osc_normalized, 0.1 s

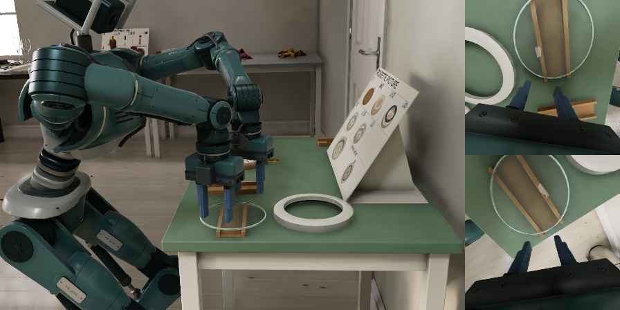R 379 -293 55, -1 -1 -100, 93 -37 0, 46. L 436 -137 54, 0 0 -100, -93 37 0, 46. Base. Camera 509 -1225 468, -10 95 -29, 100 9 -4

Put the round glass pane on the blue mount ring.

[-0.006, -0.001, -0.046, 0.000, 0.000, 0.000, 0.16, -0.003, -0.004, -0.045, 0.008, 0.010, 0.000, 0.16, -0.001, -0.002, 0.000]
